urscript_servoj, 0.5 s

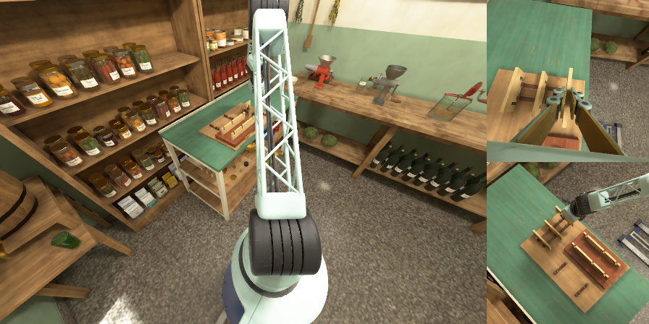R joints 53 56 74 -32 31 63, 606 -913 131, 0 -46 -89, -100 0 0, 9. Torso joints 160. Camera 27 146 768, 40 -54 -74, -81 -59 0
servoj([0.9204, 0.9693, 1.3000, -0.5661, 0.5486, 1.0946])
rq_move(242)
set_torso([0.160])

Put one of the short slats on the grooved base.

servoj([0.9268, 0.8425, 1.4796, -0.3620, 0.3814, 0.6052])
rq_move(255)
